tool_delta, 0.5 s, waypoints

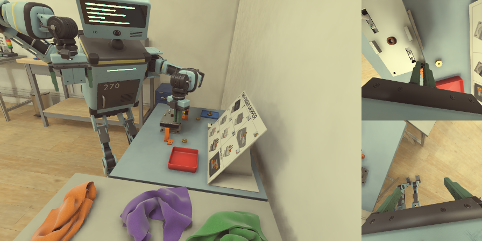R -408 237 727, 0 100 0, -80 0 -60, 110. L 11 435 875, 1 100 0, 76 -1 -65, 8. Base. Camera 531, 3 45 89, 100 -7 0

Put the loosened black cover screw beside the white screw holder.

R500500500 L505503474500500518492 B500500500
